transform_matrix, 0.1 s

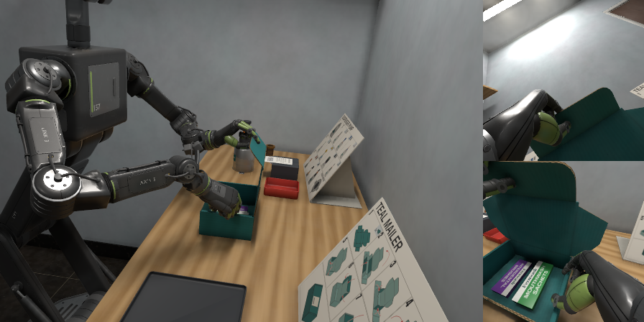R 501 -49 887, -8 54 -84, 99 14 0, 27, tips 16 18 125, 15 77 125, 6 43 75, -10 40 66, -21 39 60. L 550 90 1059, 95 -13 -29, -29 3 -96, 0, tips 17 -40 121, 17 -54 123, 6 -44 67, -10 -40 60, -21 -40 54. Base. Camera 732 -1052 1394, -18 93 -32, 97 22 8
right matrix: -0.118 0.990 -0.077 0.501 0.832 0.141 0.536 -0.049 0.542 -0.001 -0.841 0.887; gripper: 0.027; thumb: 0.016 0.018 0.125; index: 0.015 0.077 0.125; middle: 0.006 0.043 0.075; ring: -0.010 0.040 0.066; little: -0.021 0.039 0.060
left matrix: -0.129 -0.290 0.948 0.550 -0.992 0.033 -0.125 0.090 0.005 -0.957 -0.292 1.059; gripper: 0.000; thumb: 0.017 -0.040 0.121; index: 0.017 -0.054 0.123; middle: 0.006 -0.044 0.067; ring: -0.010 -0.040 0.060; little: -0.021 -0.040 0.054
base: 0.000 0.000 0.000

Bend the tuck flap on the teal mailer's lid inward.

right matrix: -0.116 0.990 -0.080 0.500 0.836 0.141 0.530 -0.051 0.536 -0.006 -0.844 0.883; gripper: 0.029; thumb: 0.010 0.017 0.124; index: 0.015 0.076 0.125; middle: 0.007 0.043 0.074; ring: -0.010 0.040 0.065
left matrix: -0.134 -0.220 0.966 0.554 -0.991 0.026 -0.132 0.090 0.004 -0.975 -0.221 1.036; thumb: 0.019 -0.064 0.109; index: 0.022 -0.029 0.110; middle: 0.006 -0.044 0.064; ring: -0.010 -0.041 0.058; little: -0.021 -0.041 0.052
